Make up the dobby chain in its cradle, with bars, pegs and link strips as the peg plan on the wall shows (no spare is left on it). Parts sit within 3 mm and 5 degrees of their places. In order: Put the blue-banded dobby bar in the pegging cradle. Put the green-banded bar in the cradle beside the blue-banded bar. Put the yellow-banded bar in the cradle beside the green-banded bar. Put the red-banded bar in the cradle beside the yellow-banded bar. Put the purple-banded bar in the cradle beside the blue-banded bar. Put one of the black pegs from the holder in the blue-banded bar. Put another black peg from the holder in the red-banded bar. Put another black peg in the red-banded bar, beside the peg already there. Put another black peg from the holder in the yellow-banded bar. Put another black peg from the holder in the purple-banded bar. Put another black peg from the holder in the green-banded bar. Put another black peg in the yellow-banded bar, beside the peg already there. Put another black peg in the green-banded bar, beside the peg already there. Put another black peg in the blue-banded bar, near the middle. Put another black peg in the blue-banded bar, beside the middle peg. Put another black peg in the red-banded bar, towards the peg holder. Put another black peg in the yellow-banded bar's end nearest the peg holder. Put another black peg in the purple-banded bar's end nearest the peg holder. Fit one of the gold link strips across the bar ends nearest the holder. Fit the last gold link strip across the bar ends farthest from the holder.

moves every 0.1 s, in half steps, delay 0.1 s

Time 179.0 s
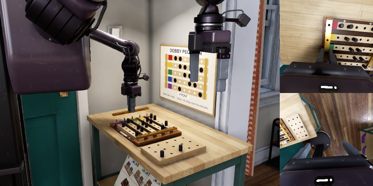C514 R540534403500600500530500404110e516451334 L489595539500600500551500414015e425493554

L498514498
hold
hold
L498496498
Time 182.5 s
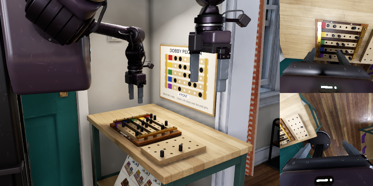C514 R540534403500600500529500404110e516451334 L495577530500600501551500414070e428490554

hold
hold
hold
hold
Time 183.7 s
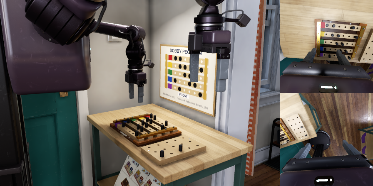C514 R540534403500600500529500404110e516451334 L494577530500600500551500414070e428490554

done
